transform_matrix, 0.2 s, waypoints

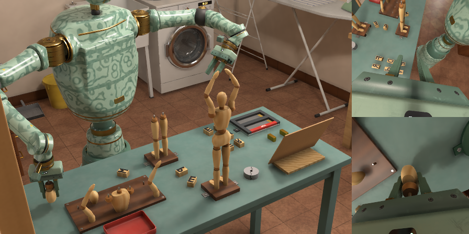R 359 -523 57, 2 -1 -100, -62 -78 -1, 35. L 456 281 276, -15 -69 -71, -97 25 -3, 41. Base. Camera 1588 -1140 1049, -61 63 -48, 74 67 -4
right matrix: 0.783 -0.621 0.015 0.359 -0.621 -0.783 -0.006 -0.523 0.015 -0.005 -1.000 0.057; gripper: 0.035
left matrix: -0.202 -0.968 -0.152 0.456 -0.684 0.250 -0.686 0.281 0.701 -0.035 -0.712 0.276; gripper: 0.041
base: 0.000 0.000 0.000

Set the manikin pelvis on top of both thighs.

right matrix: 0.714 -0.700 0.014 0.364 -0.700 -0.714 -0.007 -0.485 0.015 -0.005 -1.000 0.084; gripper: 0.021
